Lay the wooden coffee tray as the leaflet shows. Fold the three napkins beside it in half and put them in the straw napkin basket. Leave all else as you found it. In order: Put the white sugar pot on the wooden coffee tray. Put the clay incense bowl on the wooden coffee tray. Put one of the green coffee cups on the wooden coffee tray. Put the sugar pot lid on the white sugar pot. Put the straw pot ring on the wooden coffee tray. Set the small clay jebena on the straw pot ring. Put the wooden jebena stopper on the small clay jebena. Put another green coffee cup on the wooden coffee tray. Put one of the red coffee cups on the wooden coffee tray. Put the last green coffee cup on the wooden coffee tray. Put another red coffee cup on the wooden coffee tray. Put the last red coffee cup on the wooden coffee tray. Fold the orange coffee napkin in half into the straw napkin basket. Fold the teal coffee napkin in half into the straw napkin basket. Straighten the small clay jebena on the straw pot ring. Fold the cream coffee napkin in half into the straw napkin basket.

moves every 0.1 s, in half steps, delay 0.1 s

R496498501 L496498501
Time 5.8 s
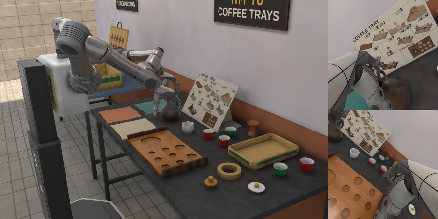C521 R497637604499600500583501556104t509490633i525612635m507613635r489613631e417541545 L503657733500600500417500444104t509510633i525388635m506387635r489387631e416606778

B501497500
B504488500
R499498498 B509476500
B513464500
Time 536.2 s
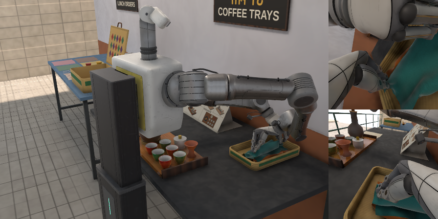C521 R603691604459588478454501589000t518545635i526552635m506551636r489551632e619592530 L643691626536591519455500589000t517456636i525446636m507448636r489449631e533634653

Rt502520492 Lt503478492
Rt502520492 Lt503478492
Rt502520492 L496498501t503478492
Rt502520492 Lt503478492
R494494502t502520492 L495492504t503478492
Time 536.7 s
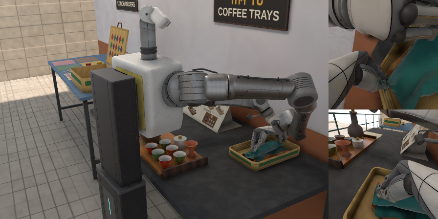C521 R603691604459588478454500589000t518545635i526552635m506551636r489551632e619592530 L643691626537591518455500589000t517456636i525446636m507448636r489449631e532635653

R493488504t502520492 L492486507t503478491
R492480507t502520492 L489478510t503478491
R489476510t502520492 L488472515t503478492
R488470515t502520492 L489468516t503478492
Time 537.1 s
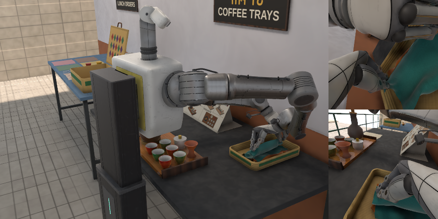C521 R602689605459588478454500589000t518545635i526552635m506551636r489551632e619591530 L643689627537591518455500589000t517456635i525446636m507448636r489449631e531634655

R488468515t502520492 L487466519t503478492
R487468517501500502500t502520492 L486464522t503478492
R485468518t502520492 L485464524501498502500t503478492
R484470522t502520492 L484468527t503478492
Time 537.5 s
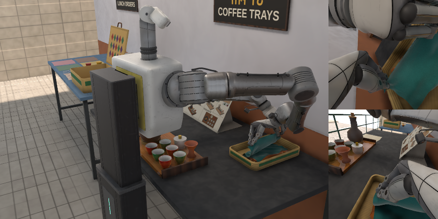C521 R600683608458588478454500589000t518545635i526552635m506551636r489551632e619587531 L641682631537591518455500589000t517456636i525446636m507448636r489449631e529633660

R483474525t502520492 L482472529t503478492
R482476527t502520492 L479476530t503478492
R482478527t502520492 L480480534t503478492e487504517
R482486529t502520492 L480488534t503478492
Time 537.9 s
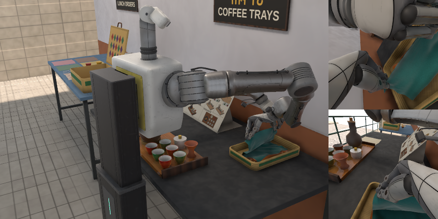C521 R597677613458588478454500589000t518545635i526552635m506551636r489551632e619583534 L637677637536591519454500589000t517456636i525446636m507448636r489449631e527631666

R480494530t502520492 L480498534t503478491
R484502527t502520492 L481504532t503478491
R486510522t502520492 L484508527t503478492
R488510515t502520492 L487508519t503478492
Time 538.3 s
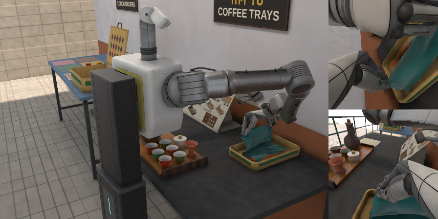C521 R594676619458588478454500589000t518545635i526552635m506551636r489551632e618583539 L634676644536591519454500589000t517456635i525446636m507448636r489449631e523633670

R491508510t502520492 L491506511t503478492
R495504504t502520492 L494504506t503478492
R496500501t502520492 Lt503478492
Rt502520492 Lt503478492
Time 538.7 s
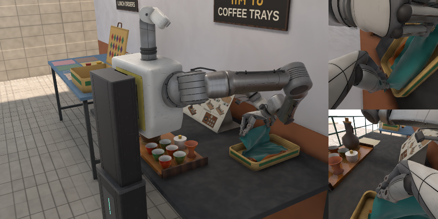C521 R593678622458588478454500589000t518545635i526552635m506551636r489551632e618585541 L632678647536591519454500589000t517456636i525446636m507448636r489449631e521634672

Rt502520492 Lt503478492
Rt502520492 Lt503478492
R497494497t502520492 L497494499t503478492
R499488496t502520492 L499490498t503478492
R500482494t502520492 L499484496t503478491
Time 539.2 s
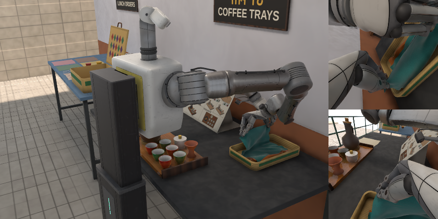C521 R593677622458588478454500589000t518545635i526552635m506551636r489551632e618585541 L632678647536591519454500589000t517456636i525446636m507448636r489449631e521634672

R500476494t502520492 L500480494t503478491
R499470492t502520492 L501476496t503478492
R501466491t502520492 L501474496499502498500t503478492
R501470491t502520492 L501474496t503478492
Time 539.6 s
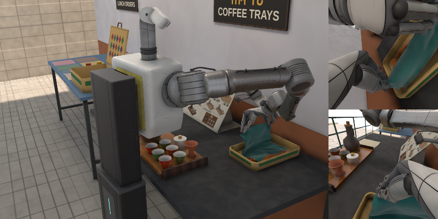C521 R593672620458588479454500589000t518545635i526552635m506551636r489551632e618581539 L633674646536591519454500589000t517456635i525446636m507448636r489449631e522632672

R500474494t502520492 L501478496t503478492
R498480494t502520492 L501484496t503478492
R499484496t502520492 L499490496t503478492
R499490496t502520492 L497492499t503478492
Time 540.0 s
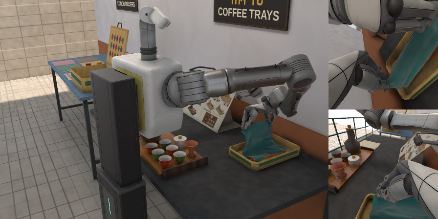C521 R594667619458588479454500589000t518545635i526552635m506551636r489551632e618577537 L633670645536591518455500589000t517456636i525446636m507448636r489449631e523631673

Rt502520492 Lt503478492
Rt502520492 Lt503478492
R496498499501500497500t502520492 Lt503478492
Rt502520492 Lt503478492
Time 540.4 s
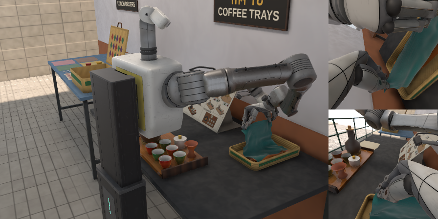C521 R594667619458588478454500589000t518545635i526552635m506551636r489551632e618577537 L633669645536591518455500589000t517456636i525446636m507448636r489449631e523630673

R496498499500500500500t502520492 Lt503478491
Rt502520492 Lt503478491
Rt502520492 Lt503478492
Rt502520492 Lt503478492
Rt502520492 Lt503478492
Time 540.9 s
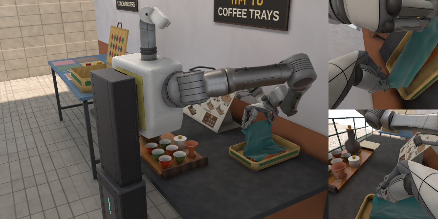C521 R594667619458588479454500589000t518545635i526552635m506551636r489551632e618577537 L633670645536591518455500589000t517456636i525446636m507448636r489449631e523630673

R496502501t502520492 L498500501t503478492
R495506504503500501500t502520492 L495506504t503478492
R492514509505500503500t502520492 L494514506t503478492
R493522511506500504500t502520492 L494522508t503478492
R496528506508500506500t502520492 L498528501500498500500t503478492
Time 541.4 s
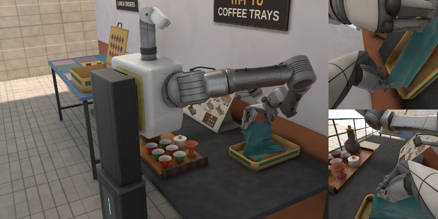C521 R594668620457588480454498589000t518545635i526552635m506551636r489551632e618579537 L633671646537591518455500589000t517456636i525446636m507448636r489449631e522631673

R501532491513500506500t502520492 L504528486t503478492
R509534476515500506500t502520492 L510526473t503478492
R514532468515500508500t502520492 L514524468t503478492
R516530467515500508500t502520492 L514522468t503478492
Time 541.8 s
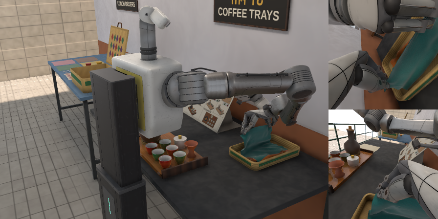C521 R594675619454588487454489588000t518545635i526552635m506551636r489551632e619588533 L634677644536591518454500589000t517456636i525446636m507448636r489449631e523633670

R514530468515500508500t502520492 L514522468t503478491
R514528468515500508500t502520492 L513522470t503478491
R516528467515500508500t502520492 L513522468t503478492
R516528467515500508500t502520492 L513524470t503478492
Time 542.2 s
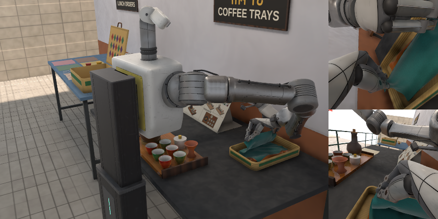C521 R598681613449586497455477586000t518545635i526552635m506551636r489551632e619598525 L638683637536591519454500589000t517456635i525446636m507448636r489449631e527634664

R514530468515500508500t502520492 L514524468t503478492
R513528470513500508500t502520492 L512524473t503478492
R511524477511500507500t502520492 L509520476t503478492
R509520482508500504500t502520492 L506516481t503478492
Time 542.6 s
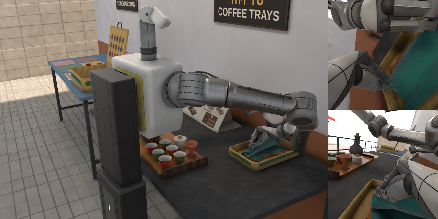C521 R602687606444582506457464583000t518545635i526552635m506551636r489551632e617607519 L641688631536591519454500589000t517456636i525446636m507448636r489449631e530635657

R506514485505500503500t502520492 L504510486t503478492
R503508491504500501500t502520492 L501506491t503478492
Rt502520492 Lt503478492
Rt502520492 Lt503478492
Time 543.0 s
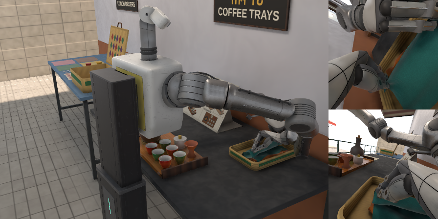C521 R604691603442581510458459581000t518545635i526552635m506551636r489551632e616612517 L643692628536591519454500589000t517456636i525446636m507448636r489449631e532635653

Rt502520492 Lt503478492
Rt502520492 Lt503478492
Rt502520492 Lt503478491
Rt502520492 Lt503478491
Rt502520492 Lt503478492
Rt502520492 Lt503478492
Rt502520492 Lt503478492
Rt502520492 Lt503478492
Rt502520492 Lt503478492
Rt502520492 Lt503478492
Rt501514495i498495498m501499498r499504500 Lt502485494i498506498m500502498r500496500
Rt499498498i500507500m501511499r499512500 Lt499500497i500491501m500490499r500491500
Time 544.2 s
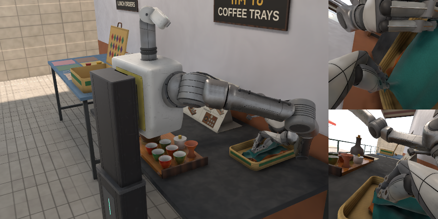C521 R604691603442581510458459581000t518545635i526552635m506551636r489551632e616612517 L643692628536591519454500589000t517456636i525446636m507448636r489449631e532635653

Rt497485499i500518501m501519500r500516500 Lt498513499i500484500m500483500r500481501
Rt497481500i499514499m500517500r500518500 Lt497516499i500482500m500485500r500485500
Rt497483501i499515500m500514501r500513500 Lt498515500i500487498m500487500
Rt499493500 Lt499507500r500494499
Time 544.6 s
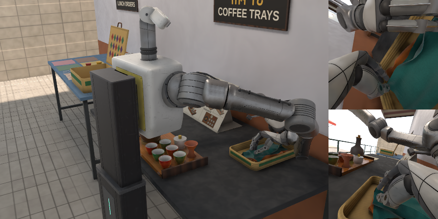C521 R604691603442581510458459581016t516534634i526566636m507568635r489567632e616612517 L643692628536591519454500589015t516465634i525434636m507433636r489433632e532635653

Rm500503500 Lm500496500r500496500
hold
Lt500499500
hold
hold
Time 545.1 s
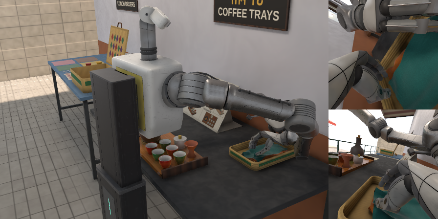C521 R604691603442581510458459581030t515528634i525573636m507574635r488574632e616612517 L643692628536591519454500589028t515471634i525427635m507427635r489427631e532635653

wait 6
R501494491497500499500 L496486499
R506488481495500497500 L496474499
R513478470492502496500 L494460502
R518470465489502493500e510454486 L493450504500502500500
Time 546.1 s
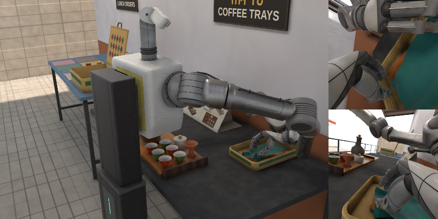C521 R605690600443581508458462582030t515528634i525573636m507574635r488574632e617610515 L643689628536591519454500589028t515471634i525427635m507427635r489427631e532634654

R520456466484500489500e511434488 L487444511
R522444471478500486500 L482444521
R523436480481500481500 L477444527
R523434486485502475500 L476444529
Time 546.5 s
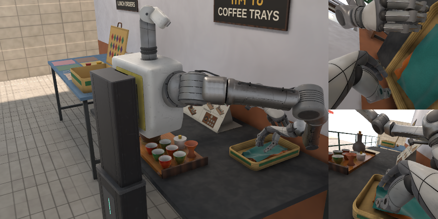C521 R610681593450587499456476586030t515528634i525573636m507574635r488574632e619597511 L641678631536591519455500589028t515471634i525427635m507427635r489427631e531631660

R524432490489502472500 L478444529
R522434490490502472500 L477446527e494488525
R521442493491502473500 L480452523
R517452494493502479500 L484462520
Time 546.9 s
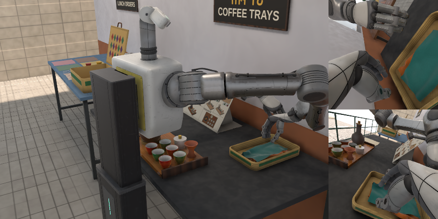C521 R617668591468594492454492588030t515528634i525573636m507574635r488574632e619579507 L637667636536591519455500589028t515471634i525427635m507427635r489427631e527628668

R511462496495500485500 L488470515
R508474497496500489500 L491478510
R502486499 L494488506
L495494504
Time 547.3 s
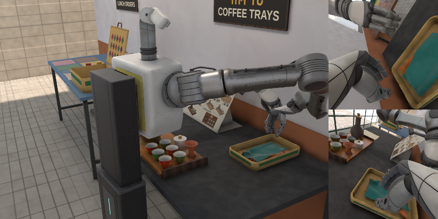C521 R620661590478597489454500589030t515528634i525573636m507574635r488574632e618570505 L635661639536591518455500589028t515471634i525427635m507427635r489427631e526626672

hold
hold
L496496499
L492482496501502497500
L489458491504506494500e499468522
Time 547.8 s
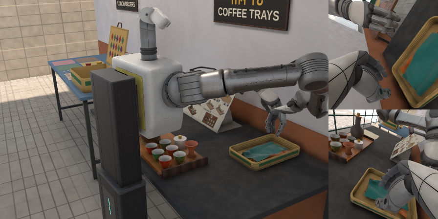C521 R620661590478597489454500589030t515528634i525573636m507574635r488574632e618569505 L635661639536591518455500589028t515471634i525427635m507427635r489427631e526626672

L478436484506510492500e495442542
L460424475506514492500e489424554
L437428469503518495500e477414563
L408440465501518502500e466398568
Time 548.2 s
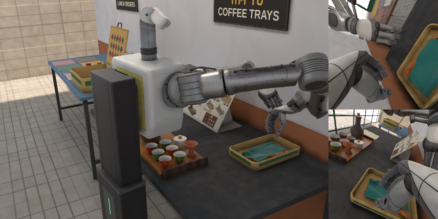C521 R620661590478597489454500589030t515528634i525573636m507574635r488574632e618569505 L629648635543588519462498592028t515471634i525427635m507427635r489427631e524616681

L379460471496516514500e452386571
L354480479493510523500e440384567
L339494493488502534500e433388558
Re503506508 L332500502486496539500e425394548
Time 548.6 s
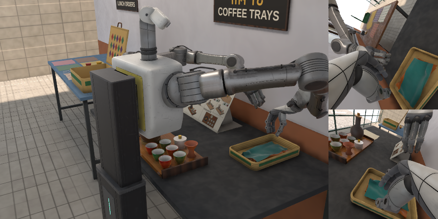C521 R620661590478597489454500589030t515528634i525573636m507574635r488574632e618569505 L603641629536592514471497596028t515471634i525427635m507427635r489427631e514592696

L338502508482488542500e422406539
L357500508481482538500e427428529
L382496508484482533500e439444518
L415494503487486525500e454462513
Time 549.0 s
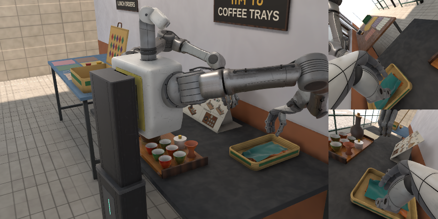C521 R620661590478597489454500589030t515528634i525573636m507574635r488574632e618570505 L571642630510599505462500593028t515471634i525427635m507427635r489427631e497571704

L449496500491490518500e477482506
hold
L494500500
hold
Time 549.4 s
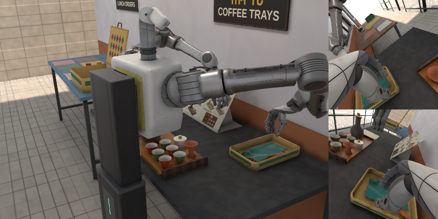C521 R620661590478597489454500589030t515528634i525573636m507574635r488574632e618570506 L561641631500600500457500590028t515471634i525427635m507427635r489427631e490565706

hold
R491492511501500497500
R487488525
R483482544503500495500 L497498499
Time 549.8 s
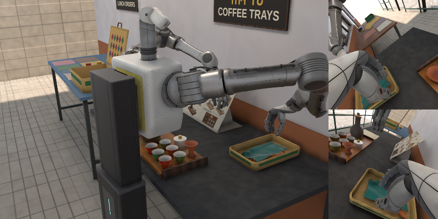C521 R619660591479597489454500589030t515528634i525573636m507574635r488574632e618569506 L561641630500600500457500590028t515471634i525427635m507427635r489427631e490565706

R477478558504502492500e503484546
R472474568504502492500
R470472573504500492500
R470470575505500490500
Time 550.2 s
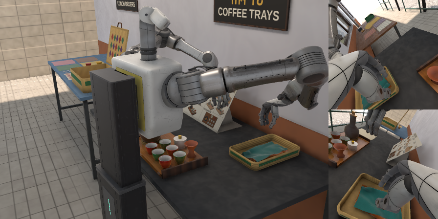C521 R615656604483598491455500589030t515528634i525573636m507574635r488574632e618566513 L561641630500600500457500590028t515471634i525427635m507427635r489427631e490565706

R470470575505502490500
R470470575506502492500
R470472575506502492500
R470472575506502492500
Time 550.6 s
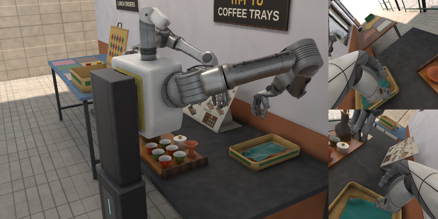C521 R609650620489599494456500590030t515528634i525573636m507574635r488574632e617561525 L561641630500600500457500590028t515471634i525427635m507427635r489427631e490565706

R470472575506502492500
R470472575506500492500
R470472573505500490500
R473474564504502492500
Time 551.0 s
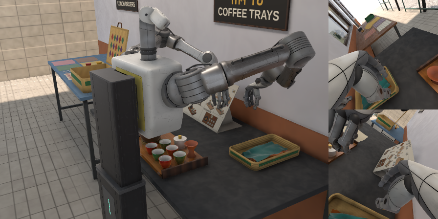C521 R604645637495600497456500590030t515528634i525573636m507574635r488574632e615557537 L561641631500600500457500590028t515471634i525427635m507427635r489427631e490565706

R478478554504502492500
R484484539
R489488525503500497500
R493492511
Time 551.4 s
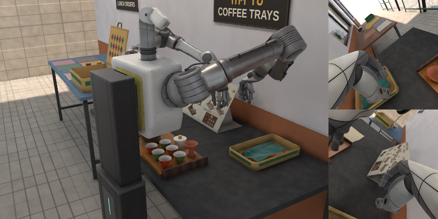C521 R600641648500600499457501590030t515528634i525573636m507574635r488574632e611553548 L561641631500600500457500590028t515471634i525427635m507427635r489427631e490565706

hold
hold
hold
hold
hold
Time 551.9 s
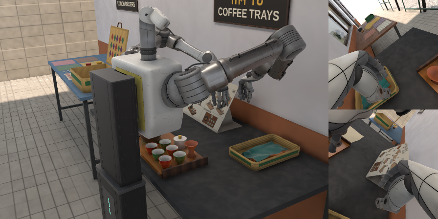C521 R600641649500600500457500590030t515528634i525573636m507574635r488574632e611553549 L561641631500600500457500590028t515471634i525427635m507427635r489427631e490565706

R501500496
hold
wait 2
B499501500
B498505500
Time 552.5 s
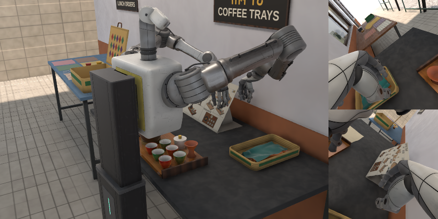C521 R600641648500600500457500590030t515528634i525573636m507574635r488574632e611553549 L561641631500600500457500590028t515471634i525427635m507427635r489427631e490565706

B496512500
B493518500
B490525500
B487531500
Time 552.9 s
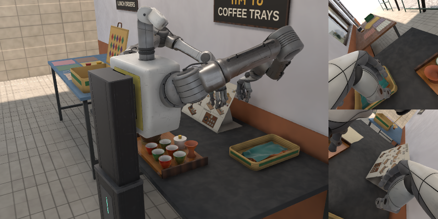C521 R597641651500600500457500590030t515528634i525573636m507574635r488574632e607553551 L558641633499600500457500590028t515471634i525427635m507427635r489427631e487565709

B485536499
B483541500
B482546500
B480551500
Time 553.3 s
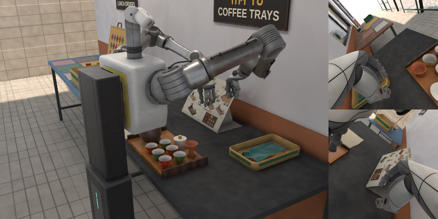C521 R583641660500600500457500590030t515528634i525573636m507574635r488574632e594553560 L544641642500600500457500590028t515471634i525427635m507427635r489427631e473565718

B478555499
B476559500
B474562500
B473565500
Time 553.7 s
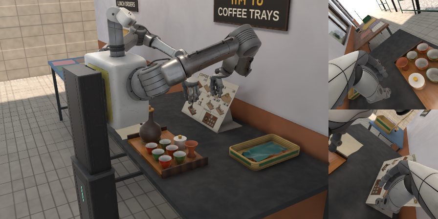C521 R563641673500600500457500590030t515528634i525573636m507574635r488574632e573553574 L524641655500600500457500590028t515471634i525427635m507427635r489427631e453565731

B473567500
B473569500
B472570500
B472570499
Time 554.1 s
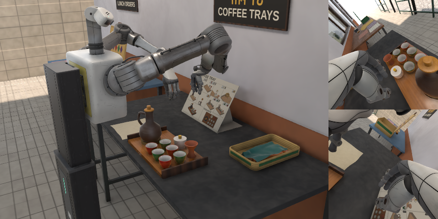C521 R538641690500600500457500590030t515528634i525573636m507574635r488574632e548553591 L499641672500600500457500590028t515471634i525427635m507427635r489427631e428565748

B472569500
B472568500
B472567500
B473566499
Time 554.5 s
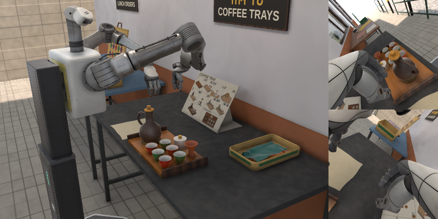C521 R511641708500600500457500590030t515528634i525573636m507574635r488574632e522553608 L472641690500600500457500590028t515471634i525427635m507427635r489427631e402565766

B475563500
B476560500
B477557500
B479553499
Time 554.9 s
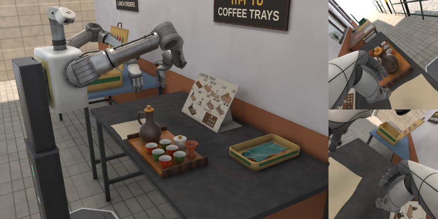C521 R487641724500600500457500590030t515528634i525573636m507574635r488574632e498553624 L448641707500600500457500590028t515471634i525427635m507427635r489427631e378565782

B481548500
B482543500
B484538500
B487533500
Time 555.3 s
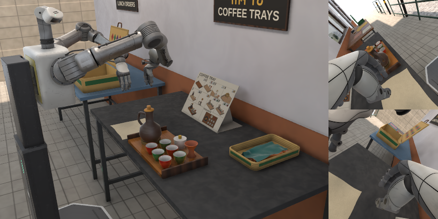C521 R469641737500600500457500590030t515528634i525573636m507574635r488574632e479553637 L430641719500600500457500590028t515471634i525427635m507427635r489427631e360565795

B490527500
B492521500
B494514500
B496508500
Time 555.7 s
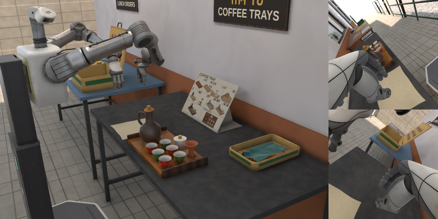C521 R458641744500600500457500590030t515528634i525573636m507574635r488574632e469554644 L419641726500600500457500590028t515471634i525427635m507427635r489427631e349565802

hold
hold
hold
hold
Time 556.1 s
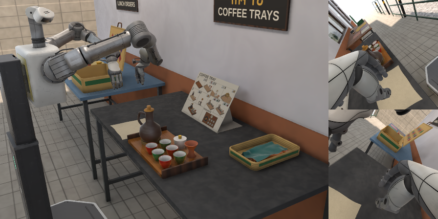C521 R457641745500600500457500590030t515528634i525573636m507574635r488574632e467553645 L418641727500600500457500590028t515471634i525427635m507427635r489427631e347565803

hold
hold
hold
hold
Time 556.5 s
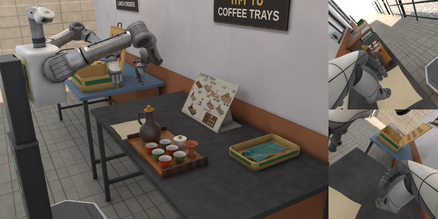C521 R456641745500600500457500590030t515528634i525573636m507574635r488574632e467553645 L418641727500600500457500590028t515471634i525427635m507427635r489427631e347565803

hold
Rt500499500i500502500
Rt499492502i500510502m500505501r500496498
Rt496479502i501523502m500518502r500480486
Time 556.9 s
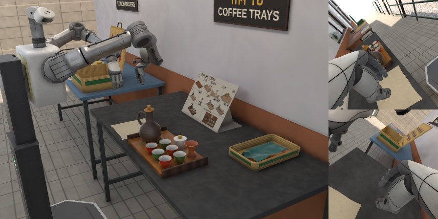C521 R457641745500600500457500590031t515527634i525575636m507574635r488574632e467553645 L418641727500600500457500590028t515471634i525427635m507427635r489427631e347565803

Rt495469500i501532500m500530501r500469465
Rt495471497i500525498m500532499r501475453
Ri500516497m500522498r501489459
Rr501499478
